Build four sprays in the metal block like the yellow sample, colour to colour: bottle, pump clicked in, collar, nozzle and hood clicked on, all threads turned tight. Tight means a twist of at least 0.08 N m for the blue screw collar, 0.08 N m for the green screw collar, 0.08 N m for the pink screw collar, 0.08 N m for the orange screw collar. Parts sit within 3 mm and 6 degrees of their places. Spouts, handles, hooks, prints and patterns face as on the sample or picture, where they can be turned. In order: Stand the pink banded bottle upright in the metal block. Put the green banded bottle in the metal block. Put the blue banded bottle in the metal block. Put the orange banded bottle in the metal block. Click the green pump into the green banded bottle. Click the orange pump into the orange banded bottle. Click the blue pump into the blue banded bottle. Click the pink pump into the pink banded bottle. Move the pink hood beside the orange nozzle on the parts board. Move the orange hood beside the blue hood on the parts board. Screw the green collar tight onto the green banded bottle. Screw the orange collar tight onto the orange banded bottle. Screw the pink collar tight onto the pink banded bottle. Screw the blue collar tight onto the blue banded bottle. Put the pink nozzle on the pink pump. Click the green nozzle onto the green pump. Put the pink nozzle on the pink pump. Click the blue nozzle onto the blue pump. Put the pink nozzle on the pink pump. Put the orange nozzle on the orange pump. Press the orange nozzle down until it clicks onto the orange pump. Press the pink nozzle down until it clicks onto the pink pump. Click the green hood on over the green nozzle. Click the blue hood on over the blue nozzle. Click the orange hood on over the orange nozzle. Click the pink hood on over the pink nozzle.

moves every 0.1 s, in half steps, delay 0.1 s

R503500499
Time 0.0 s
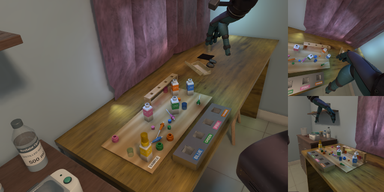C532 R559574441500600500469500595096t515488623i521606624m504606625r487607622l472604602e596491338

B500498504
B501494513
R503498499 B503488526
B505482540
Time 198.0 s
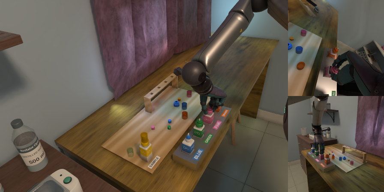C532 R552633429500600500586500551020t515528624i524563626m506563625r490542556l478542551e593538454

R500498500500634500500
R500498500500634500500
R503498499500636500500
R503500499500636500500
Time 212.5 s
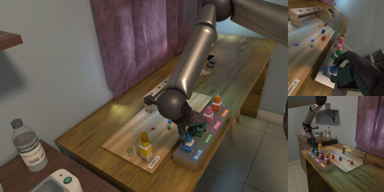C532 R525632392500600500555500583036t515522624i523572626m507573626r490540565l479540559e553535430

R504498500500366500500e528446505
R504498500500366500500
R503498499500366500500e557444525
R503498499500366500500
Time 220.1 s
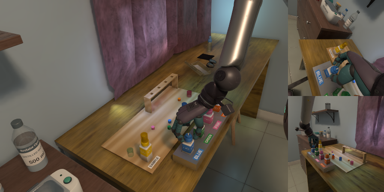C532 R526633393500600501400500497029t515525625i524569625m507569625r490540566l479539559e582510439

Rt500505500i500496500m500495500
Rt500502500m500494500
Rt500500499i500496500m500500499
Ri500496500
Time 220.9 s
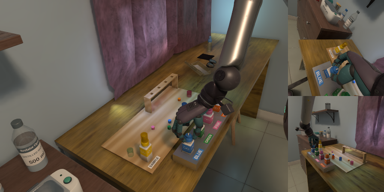C532 R525633393500600500400500498023t515526624i524563625m507565625r490540566l479539559e583510439

R503498499500580500500t501512497i499495499r500500497l501500497
R501500498500608500500t501512497i499494498m500493498r500500497e417542476
R502500501502624501500t501513497m500492498r500500497l501501498
R504500500503632499500t501515496i499493498m500492497r500500497l500500498e402564465
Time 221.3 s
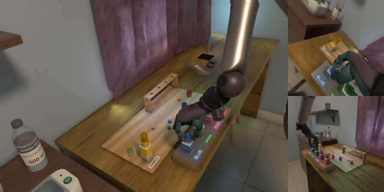C532 R525633393500600499407500537020t515529624i524564625m506564625r490540563l479539557e575514437

R504500500503636499500m500492497r500500497l500500498
R503500497501636498500t502516495l500500498
R503500497501636498500r500501497l500501498e438564473
R503500497501636498500
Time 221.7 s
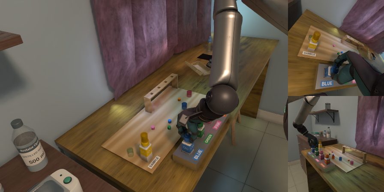C532 R525633393500600500460500592020t514529624i524563625m506564625r490540560l479540554e560524432

R503500499501636498500
R503500499501636498500m500491497r500501498l500501498e479558498
R503500499500636500500
R503500499500636500500
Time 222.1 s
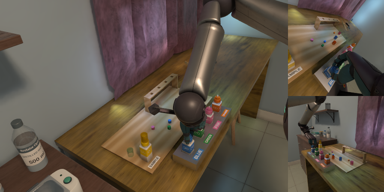C532 R525633393500600500538500592020t515529624i524563625m506564625r490541557l478541552e554534430

R503500499500636500500t502515496m499491496r499502499e517548528
R501500498500634500500
R500500500500634500500
R500500500500634500500
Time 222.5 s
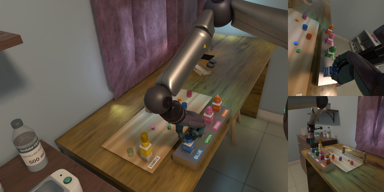C532 R526633392500600500593500536020t515529624i524563625m506564625r490543556l478541551e556542434

R502500501500634500500
R502500501499634502500e585522564
R502500501499634502500
R502500501497628501500
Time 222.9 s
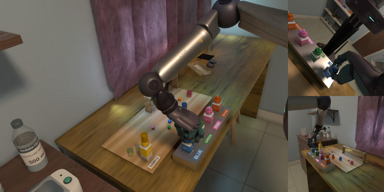C532 R525633392500600501591500459019t515529624i524563625m506563625r490543556l478542551e566545442

R502500501498614499500
R503500499498584499500t506515496
R501498498500554500500
R501498498499528502500
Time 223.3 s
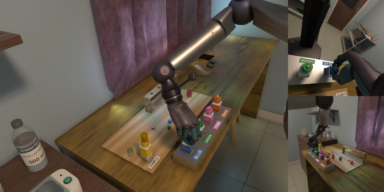C532 R526633392501600500544500410019t510529624i524562625m506564625r490543556l478542551e581546451

Rt511515496m500490496
hold
hold
Rt511515496i498493498
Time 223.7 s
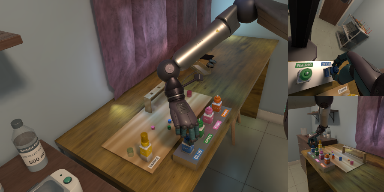C532 R525633392500600499534499406019t511529624i525563625m506564625r490543556l478542551e585545452

hold
Rt504508498i499496499m500497499
Rt499500500i500499500m500501500
R503492499500498500500t499498500i500502500m500503500
R502478501t500496500i500504500m500505500
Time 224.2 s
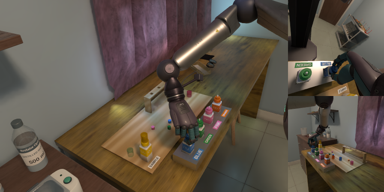C532 R525633392500600499534499406020t514528624i525564625m506561624r490543556l478542551e585545452

R499456504500492500500t501492500i500509500m500510501r500499502l500499501
R493434512500480500500t502493500i499508500r501497503l501497503
R481434527500456500500t501496500i499505500r500499505l501498505
R466454542500426500500t501499500m500503500r500499503
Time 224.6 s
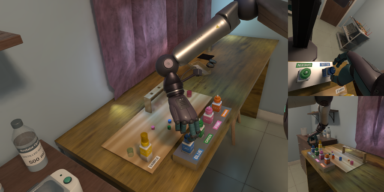C532 R525627393500600499538499407035t514521624i524572626m506570625r490542557l478540552e585542452

R455478555500404500500t501507500i500494500m500495500r500499507l500500506
R450494562502390501500m500495500r500499506
R448508566503386499500i500494500
R448522566503384499500t500502500i500498500m500499500
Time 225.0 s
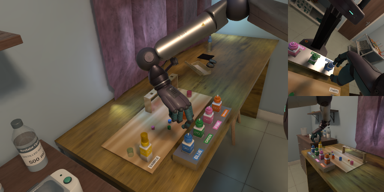C532 R518621402499600499577500437029t515525624i524569626m506569625r490540565l478539558e572541446

R448538566501382498500t500506498i499496499m500497499r500500499l501500499e416500435
R447550567501382498500t500502500i500498500m500499500r500500499l501500500
R449558568502382501500t500507498i499495499m500496499r500500498l501500499
R449562570502382501500t501511497i499494498m500495498r500500497l500500497
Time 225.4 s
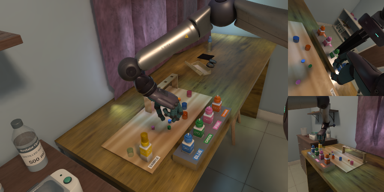C532 R509627413500600499600500500021t515530623i523565625m506566625r490540565l479539559e558542436

R449564568502382501500t500498500i500501500m500500501r500500501l500500501
R449562568502384501500t499495502m500502501
R455556560502396501500r500500502l500500502
R463544550502416501500r500500501
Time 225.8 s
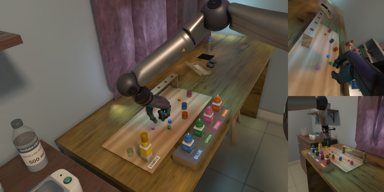C532 R500638424501600499578500563017t515532623i523564625m506565625r490540565l479539559e552543431

R476530534502442501500t500499500
R488516519501468503500
hold
hold
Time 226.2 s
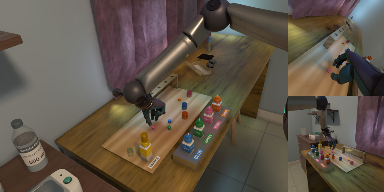C532 R495644431501600500547500588022t515529624i523565625m506566625r490540566l479539559e553544431

hold
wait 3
R504498501
hold
hold
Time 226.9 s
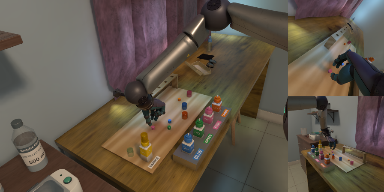C532 R495644432500600500546500589022t515528624i523565625m506566625r490540566l479539559e553543431

R504502501
R504506501
R504516501
R504526501
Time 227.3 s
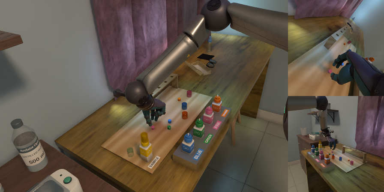C532 R495645432500600500546500589022t515528624i523565625m506566625r490540566l479539559e553544432

R502536501
R502538501
R502528501
R502518501t500505500i500496500m500495500
